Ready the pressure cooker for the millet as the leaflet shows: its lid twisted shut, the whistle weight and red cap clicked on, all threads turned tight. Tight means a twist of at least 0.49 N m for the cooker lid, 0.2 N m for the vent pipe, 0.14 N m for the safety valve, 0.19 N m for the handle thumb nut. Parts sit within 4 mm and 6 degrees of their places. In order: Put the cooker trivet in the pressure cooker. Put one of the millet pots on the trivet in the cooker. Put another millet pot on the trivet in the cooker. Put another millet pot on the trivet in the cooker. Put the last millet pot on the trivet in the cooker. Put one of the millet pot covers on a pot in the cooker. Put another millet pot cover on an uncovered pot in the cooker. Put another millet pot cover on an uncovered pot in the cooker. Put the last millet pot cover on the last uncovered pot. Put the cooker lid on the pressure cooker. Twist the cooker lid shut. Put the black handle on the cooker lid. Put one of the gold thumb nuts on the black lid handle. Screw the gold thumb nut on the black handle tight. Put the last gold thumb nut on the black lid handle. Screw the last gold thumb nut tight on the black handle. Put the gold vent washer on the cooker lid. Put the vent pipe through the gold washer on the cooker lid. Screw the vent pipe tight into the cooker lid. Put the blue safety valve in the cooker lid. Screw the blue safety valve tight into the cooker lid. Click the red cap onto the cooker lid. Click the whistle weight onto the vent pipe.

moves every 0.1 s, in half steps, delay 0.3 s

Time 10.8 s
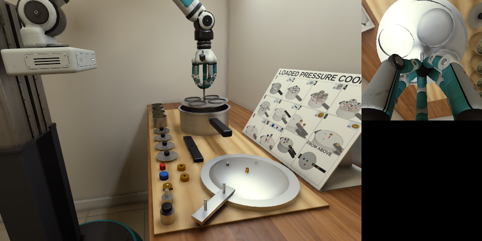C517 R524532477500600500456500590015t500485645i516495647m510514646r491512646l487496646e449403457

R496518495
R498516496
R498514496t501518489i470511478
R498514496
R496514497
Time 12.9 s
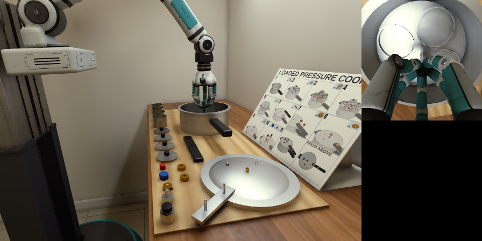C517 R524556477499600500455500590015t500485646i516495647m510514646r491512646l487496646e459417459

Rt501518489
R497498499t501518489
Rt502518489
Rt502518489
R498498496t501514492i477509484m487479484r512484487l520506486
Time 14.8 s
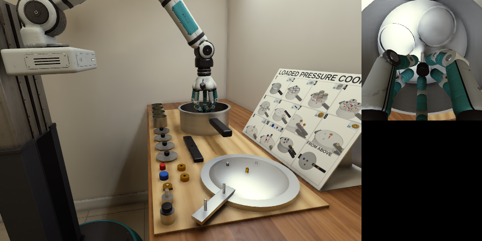C517 R524558477500600500455500590030t500477646i523493646m514519646r487519646l478493646e459417459

R439458507500484500500
R401488512500474500500
R376508515500466500500
R370514516500464500500
R372524515500466500500
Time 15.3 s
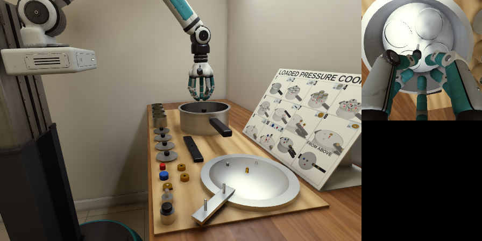C517 R515545478500600500448500586030t500477646i522493646m514519646r487519647l478493646e449404459

R384534513500468500500
R413542508501476502500
R444540504501484502500
R471526500
R488510499
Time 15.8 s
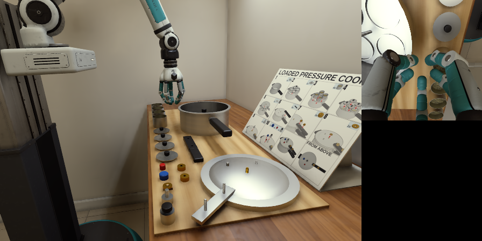C517 R483551483501600499425501566030t500477646i522493646m514519646r487519647l478493646e441398464

R496500497500500500500
hold
hold
R499516498
R499536498
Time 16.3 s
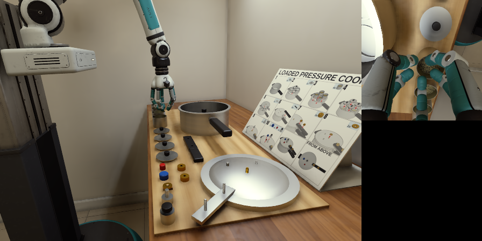C517 R478556483500600500422501562030t500477646i522493646m514519646r487519647l478493646e442400466

R499546498
R499542498
R496534497
R496522497t500501500i499501500m499499500r501498500l501500500
R499512498t500504500i496502500m498496500r503495500l504501500
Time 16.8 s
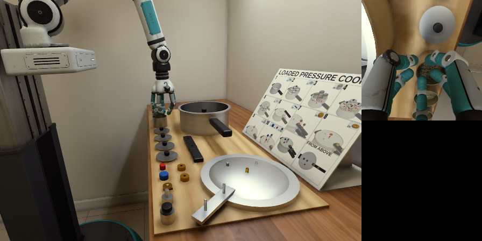C517 R478564483500600499422500562030t500477646i522493646m514519646r487519647l478493646e447406469

hold
Rt500504500i496501500m497496500r503495500l504501500
Rt500504500i495501500m497496500r503495500l504502500
Rt500504500m497496500r503495500l504502500
Rt500504500i495501500m497496500r504495499l505502500
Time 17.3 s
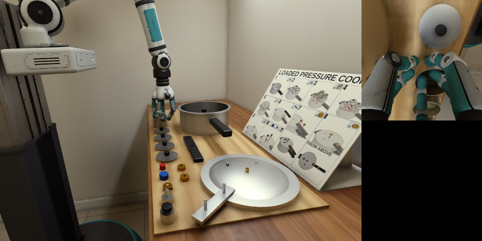C517 R478568483500600500422501562023t500480646i519494646m512516646r489515647l481494646e449409470

Rt500504500i495502500m497496500r504495499l505501500
Rt500504500i495502500m497496500r504495499l505501500
Rt500505500i495502500m497496500r500499500l505502500
Rt500505500i494502499m496495499l506502499
Rt500505500i498501499m499499499l506502499
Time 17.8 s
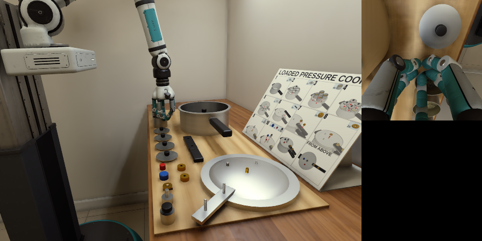C517 R478568483500600500422501562010t500486646i513495647m508511647r493510647l487495647e449409470

Rt500506500l508503501
Rt500506499i497501499m498497499r501498499l509503501
Rt500505496i492502496m495493496r504494496l508502494
R497500499t500504496
R497502499i492502496
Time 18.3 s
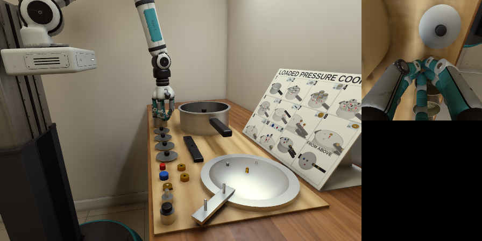C517 R478568483500600500422501562008t500490649i512497648m507511648r493511648l490497651e449409470

hold
Rl506503496
hold
hold
R499472498i494503496
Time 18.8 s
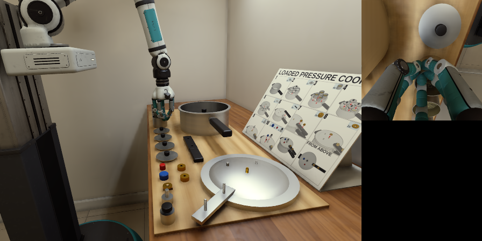C517 R478568483500600500422501562006t500490647i510497647m506509647r493509647l490497648e449409470

R499444498
R499426498l506503496
R496422497t500503498i494503497
R499418498
R498418496
R499418498t500503498i495503497
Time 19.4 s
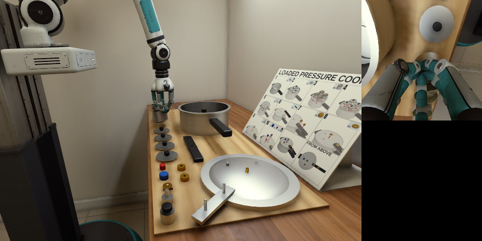C517 R478555484501600500422501562006t500490647i510497647m506510647r493510647l489497648e441399466

R504422498501498502500
R530440499501490502500l505503497
R564462498500482500500
R593488500500474500500
R612506502500470500500
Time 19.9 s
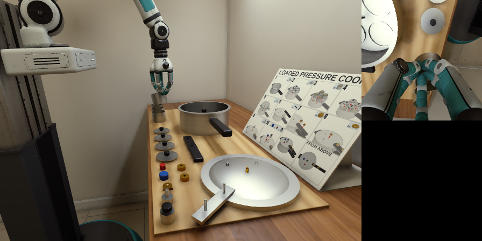C517 R481535484501600500420500560006t500490646i510497647m506510647r493510647l489497648e429388459

R618514501500468500500
R613514499500468500500
R590510499500474500500l505504497
R564506498502482499500t500503498
R533500500i496504497
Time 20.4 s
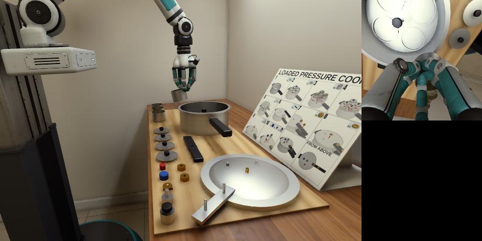C517 R509536484500600500407500536006t500490646i510497647m506510647r493510647l489497648e443399460

R511498499499496498500
hold
hold
hold
R493518495
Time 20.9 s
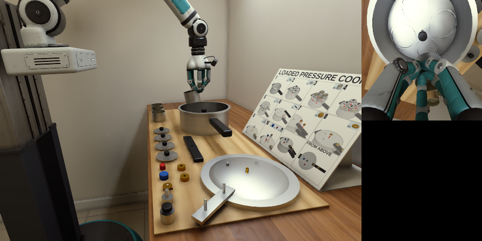C517 R519537485500600499404500527006t500490646i511497647m506510647r493510647l489497648e448404461

R489540492502502499500l504504497
R492562493
R496570497
R497564499499500498500t500502498
R497550499
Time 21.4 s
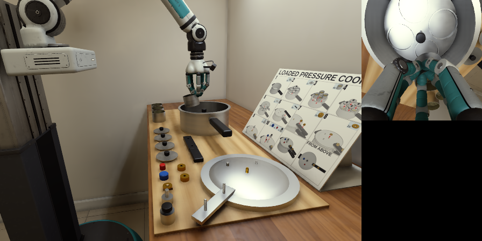C517 R517545484500600500404500528006t500490646i511497647m506510647r493510647l489497647e451408462

R498540496
R498534496
R499518498
hold
hold
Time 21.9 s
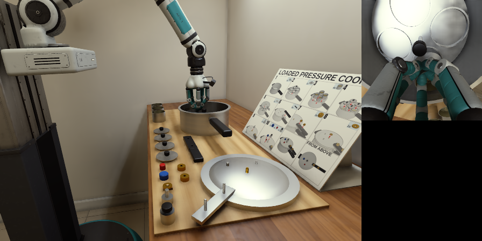C517 R517560484501600499404501528007t500490645i511497647m506510647r493510647l489497647e457416464

R498496496
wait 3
R498496496
Rr503494497
hold
R499496498
hold
hold
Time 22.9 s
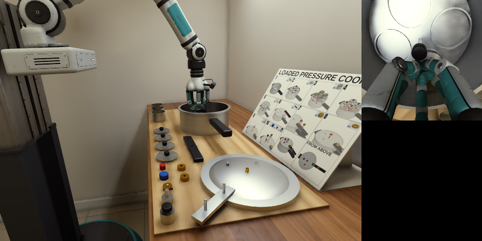C517 R517560484501600499404501528007t500490645i510497647m506510647r493510647l489497647e457417464

R497500499500500496500
R496502497499500494500
R495504498497500490500
R497504499496500487500
R498506496495500485500
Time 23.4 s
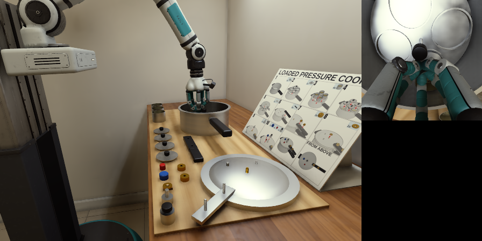C517 R517561484504600499404504528007t500490645i510497647m506510647r493510647l489497647e457416464

R501506497495500485500
R503508496495500485500
R503506496497500484500
R501504497498500486500
R502502499497500490500
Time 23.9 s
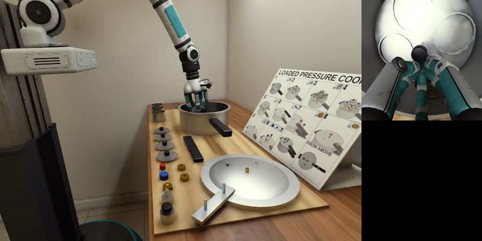C517 R519563483518598494406519528006t500490645i510497647m506510647r493510647l489497647e456416466

Rm497494497
Rl505504497
hold
hold
hold
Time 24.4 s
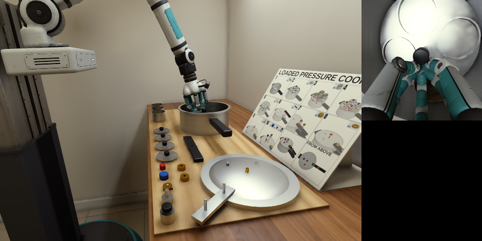C517 R519564483524597493407525527006t500490645i511497647m506510647r493510647l489497647e455416468

Rt500502499i498504498m498494497r503495497l504503497
Rt500498500i502503499m500498498r500499498l499502498
Rt500494500i507501500m503502499r498502499l495500499
Rt500493500i508500500m504503499r497503500l493500500
Rm504503499r497503500
Rt500498501i503499500m503503500l496500500
R497490499i500499500m501501500r499501500l499499500
R497478499l501499500
R495464498501500502500i498500500
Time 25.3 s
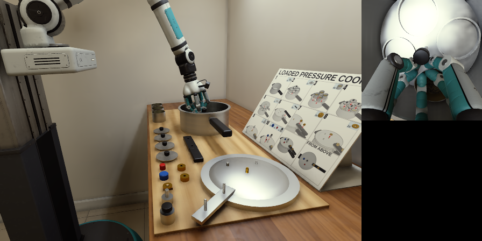C517 R519564483524597493407525527017t500483646i518497647m509512646r490513646l483496647e455416468

R496454497503500505500t500501500
R498446496503500512500l501500500
R498434496504500518500i499499500r501500500
R485436505508506521500t500496500i504498500m502504500r498504500l496498500
R461452516509518518500t500493500i505497499m503505500r496505500l494497499
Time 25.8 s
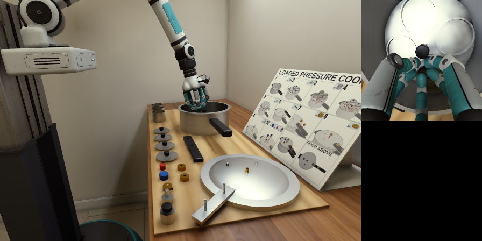C517 R519556484521598494406522528017t500483646i517496647m510513646r490513646l483495647e451410465

R431476527509534514500t500494500r496505500
R404498540506548508500i503498500l497499500
R388514545505556506500
R385522546504556505500
R389530542503554505500
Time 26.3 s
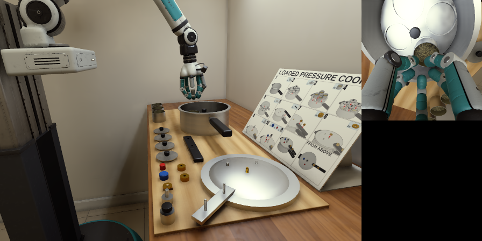C517 R508545488506600499411506545028t500477646i521494646m513517646r487518646l479493646e444402465

R395536539503552505500
R414534533503544505500
R436526524502532504500
R460516515503520501500
R480508505
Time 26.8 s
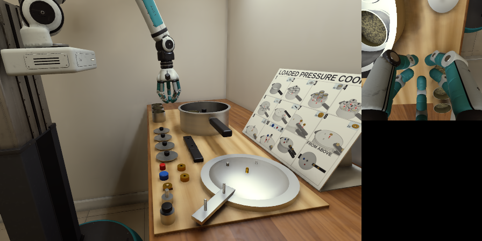C517 R479553500502600499443502582030t500477646i521493646m513518646r486519646l478493647e437400475

R495502498501502502500
hold
hold
hold
R496516497
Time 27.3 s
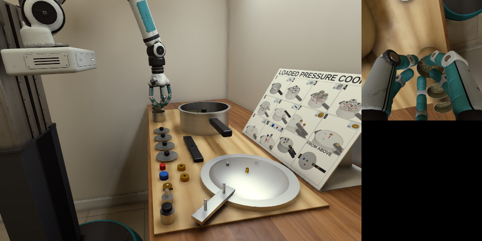C517 R472556503500600500454500589030t500477646i521493646m513518646r486519646l478493647e437401477

R496536497
R497546499
R499542498
R499532498
R498522496t500501500i499501500m499499500r501499500l502500500
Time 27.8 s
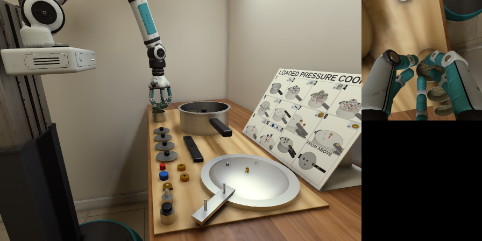C517 R472561503500600500454500589030t500477646i521493646m513518646r486519646l478493647e440406480

R498512496t500505500i496502500m498497500r503496500l505501500
R499506498
Rt500505500i495501500m497497500r503496500l505502500
Rt500505500i495501500m497496500r503496500l505502500
Rt500505500i495501500r503496500l505502500
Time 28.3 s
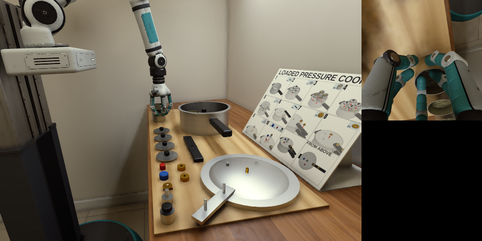C517 R472568503500600500454500589025t500480646i520494647m512517646r487517647l481494647e443410482

Rt500505500i495502500m497496500r503496500l505502500
Rt500505500i495502500m497496500r503496500l505502500
Rt500505500i495502500m497496500r503496500l506502500
Rt500505500i499500499m497496500r501499499l506502499
Rt500506500i500500499m500499500r500500499l501500499
